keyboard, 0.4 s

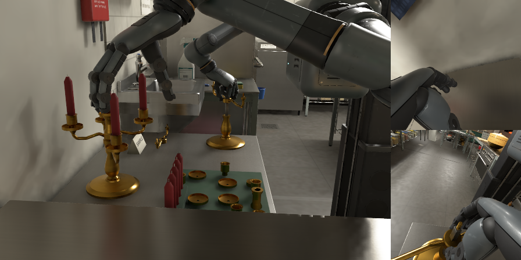R 124 292 1356, 9 94 32, 92 4 -40, 14, tips 16 25 123, 25 67 124, 6 44 64, -14 43 56. L -94 119 556, 0 100 0, 86 0 51, 96, tips 17 13 122, 29 -106 123, 6 -107 125, -18 -107 121. Base. Camera 1280, 0 30 95, 100 -1 0

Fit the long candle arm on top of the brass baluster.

R> f37 x14
